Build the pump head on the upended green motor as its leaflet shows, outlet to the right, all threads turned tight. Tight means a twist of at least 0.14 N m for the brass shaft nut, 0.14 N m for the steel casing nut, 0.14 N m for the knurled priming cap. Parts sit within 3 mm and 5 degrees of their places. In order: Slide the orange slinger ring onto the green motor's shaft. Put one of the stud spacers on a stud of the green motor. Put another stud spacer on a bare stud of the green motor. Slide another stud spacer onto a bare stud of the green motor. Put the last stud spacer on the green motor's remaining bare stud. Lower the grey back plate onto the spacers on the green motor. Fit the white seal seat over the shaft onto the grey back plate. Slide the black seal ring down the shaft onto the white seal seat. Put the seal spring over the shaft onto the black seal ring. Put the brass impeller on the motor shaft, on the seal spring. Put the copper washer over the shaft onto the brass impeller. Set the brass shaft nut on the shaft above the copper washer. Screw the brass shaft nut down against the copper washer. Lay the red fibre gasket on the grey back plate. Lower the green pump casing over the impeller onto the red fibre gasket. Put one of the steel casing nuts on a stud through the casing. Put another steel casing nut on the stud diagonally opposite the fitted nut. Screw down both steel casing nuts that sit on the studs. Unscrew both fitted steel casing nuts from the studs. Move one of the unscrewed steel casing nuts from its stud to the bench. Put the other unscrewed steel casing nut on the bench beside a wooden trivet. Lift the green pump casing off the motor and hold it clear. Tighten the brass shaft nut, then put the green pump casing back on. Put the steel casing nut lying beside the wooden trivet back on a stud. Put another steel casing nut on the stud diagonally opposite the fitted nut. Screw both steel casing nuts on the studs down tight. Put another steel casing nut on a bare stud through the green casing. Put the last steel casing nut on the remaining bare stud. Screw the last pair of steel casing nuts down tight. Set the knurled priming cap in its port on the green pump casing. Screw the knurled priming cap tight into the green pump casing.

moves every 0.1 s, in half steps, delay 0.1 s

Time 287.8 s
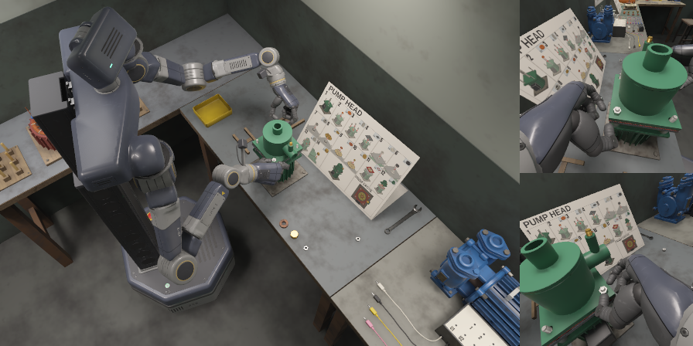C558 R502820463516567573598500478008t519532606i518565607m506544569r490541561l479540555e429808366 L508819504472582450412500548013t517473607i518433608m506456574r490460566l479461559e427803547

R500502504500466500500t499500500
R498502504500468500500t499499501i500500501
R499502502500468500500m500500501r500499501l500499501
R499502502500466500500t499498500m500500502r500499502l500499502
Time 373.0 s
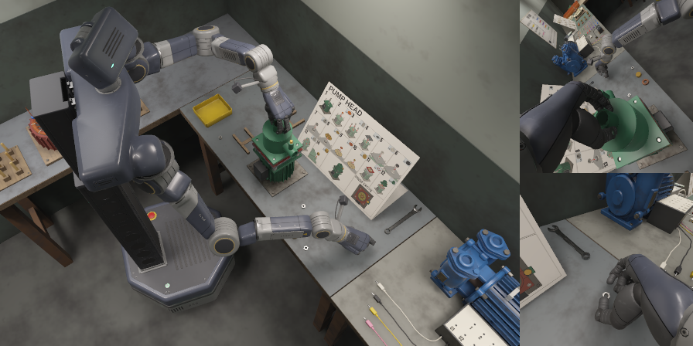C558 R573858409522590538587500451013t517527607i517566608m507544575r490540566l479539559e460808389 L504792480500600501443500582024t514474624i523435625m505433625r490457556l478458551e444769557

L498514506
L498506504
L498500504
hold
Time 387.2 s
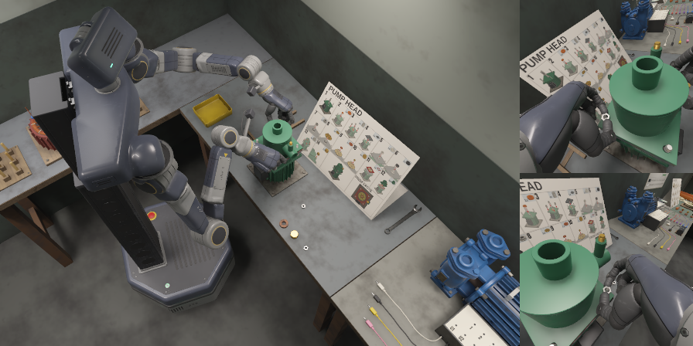C558 R502818464523591535587497450003t519534606i520557608m507545562r490543556l478542551e448817397 L507818497497591458401504517002t518466606i519442608m506455562r490458556l478458551e419796562

R498508499
hold
hold
Rt501504498i500495497 Lt501496498i501505497
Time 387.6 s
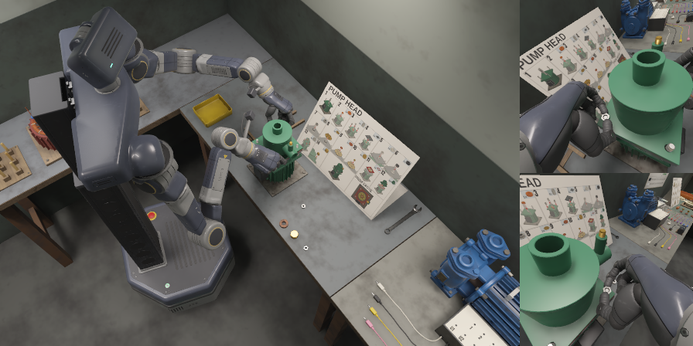C558 R502819464524591535587497450003t519533606i520557608m507545562r490543556l478542551e446818397 L507819498496591458401504517002t518466606i519442608m506455562r490458556l478458551e418797562

Rt499500500i500499500 Lt500499500i500501500
Rt500498500i500501500 Lt500502500i500498500
Rt500497500i500503500 Lt500503501i500497500
Rt500496500i500504499 L498500499t500504500i500496500
Rt500495500i500507500m500499503r500499502l500499501 Lt500504500i499495500m500501503r500501502l500501501
Rt500498500i499505500m500499506r500498506l501497503 Lt500502500m500501506r500503503l501502505
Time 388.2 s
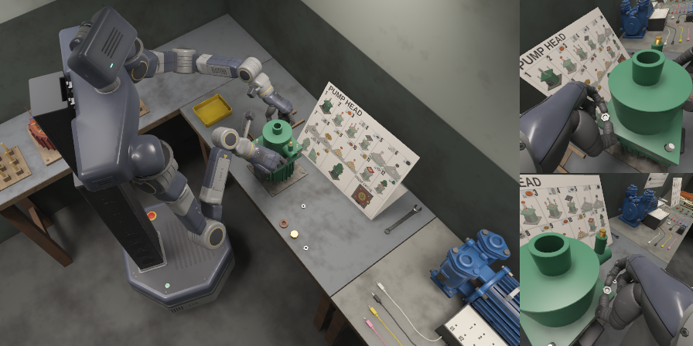C558 R502819464524591535586497450009t518530606i520561608m507545562r490543556l478542551e446818397 L507819497496591458402504517008t518470606i519438609m506455563r490458556l478458551e418797562

Rt499501500i498502500r500499504l501498505 Li499498499m500500506r500501506l500501503
R499500502506498496500i499497499m499500509r500499508l501499507 L497500497493500501500t500498500i500503499m500501509r500501508l501502507e499498502
R501502507518494492500t500508497i501491496m500500505r500499504l500500504e458510487 L496500490481500505500t500493498i501508497m500501504r500500505l501501504
R504502510525492491500t500503499i500497499m500500504r500499504l500500503 L494502487473502508500t500497499i500502499m500500504r500500503l501501504
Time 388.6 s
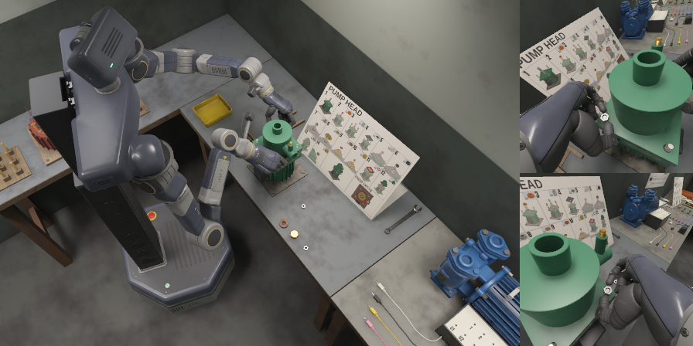C558 R502820464525589538587497451009t518530606i518563607m506543572r490540564l479539557e445818397 L507819497496589455401504517008t518470606i518437608m506457572r490460564l479461557e418797562

R504500512528492490500t501509497i501494497m500500499r500500499l500501500 L495502485472502510500t501492497i501506497m500500499r500499499l500500499
R497498514523496490500t501509497i501494498m500500497r500500497l501500497 L503500486477500508500t500503501i500499501m500500502r500500501l500500501
R482500518t500505498i500497499m500500497l501500497 L516502487t500501500i500502500m500500501r500500499l500500499
R480502507503498499500t499494503i498506504m500500503r500500502l500500502 L515504500t499503502i499496502m500500503r500500501l500500501
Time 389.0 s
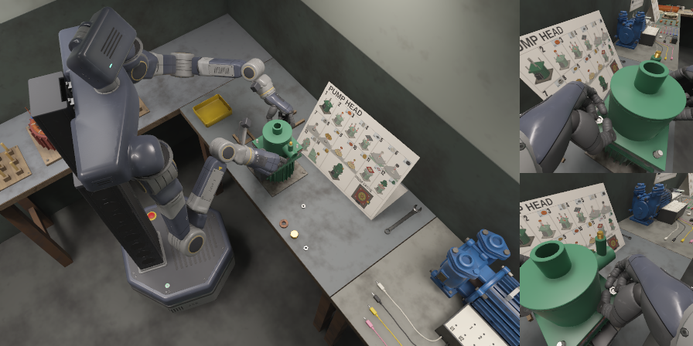C558 R502819467528579554589500454000t519539603i520555604m506544570r490540563l479539557e431821395 L507819494490579439401501517002t518466605i519441606m506457572r490460565l479461559e417800560

R489504485t499492504i498508504m500500503 L500504517m500499503r500500501
R490506470i498507503m500500504l500500502 L499500530500500500500
R477506467t500499500m500500504r500500501l500500501 L514498534
R483500472i500500499m500500502 L507498531m500500499
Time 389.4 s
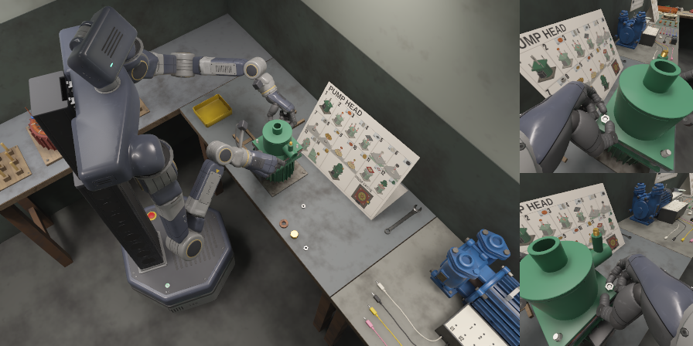C558 R500819465528579555589499455008t517532607i517566610m506544573r490540565l479539559e430820390 L508820497489578439402500518008t520470609i518438608m506456575r490460566l478461559e417800560

R519502473i500497498 L476498523t497496496m500500499
R536502486i501497498 L465500505
R516500513i501497499 L485500483t500499499e495500502
R511498526 L494500467i500502500
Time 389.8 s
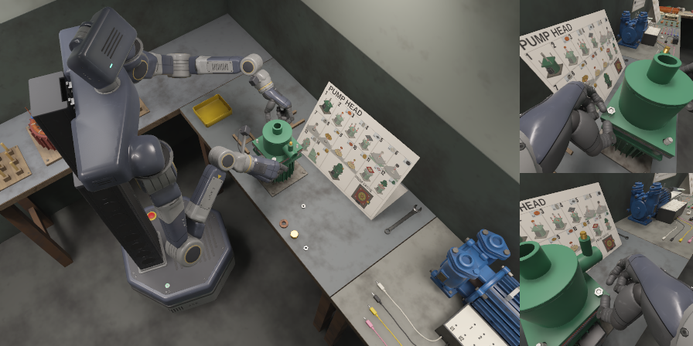C558 R502819462527579555589500455009t514530606i518563608m506544575r490540566l479539560e430819387 L505819499490579439401501516007t517467606i517435609m506456574r490460566l478461559e413801561

R524502525t504503500 L482500465i501504499
R513502520t503504499 L492502471i501505499
R478500521 L524502477i501506498
R462498513t502503499 L532500489t500500501i500505498
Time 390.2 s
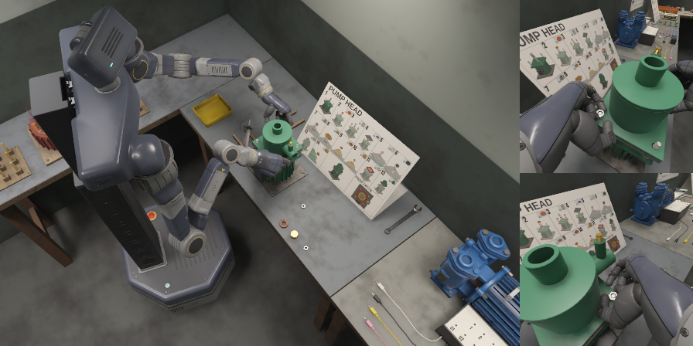C558 R505819466528579554589499455007t517532606i518562608m506545575r490540566l479539560e431821393 L505819495490579439401500517005t517467606i518438608m507457572r490460566l478461559e414801560

R472502495t501501500m500497498 L509502510i500501500m499500503
R481504484t499499500 L499500530t500499500i500499500
R474502479 L514498536m500500501
R483500478i500498499 L507498531t498497498
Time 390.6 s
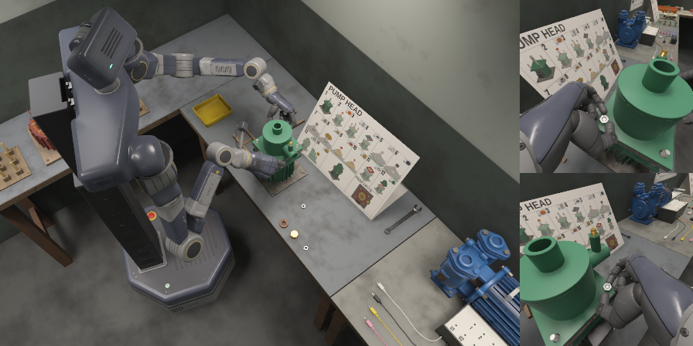C558 R500819464528579555589500455006t518533606i518564609m506543574r490540566l479539560e429820389 L508820497489579439402500518007t519470608i518439607m506457574r490460566l478461559e417800560

R519500475i500495498 L476498523t498496497e474504511
R533500488i500495498 L465500505t499496496
R514500512i500499500 L484500481t500499499
R511500526 L495498465
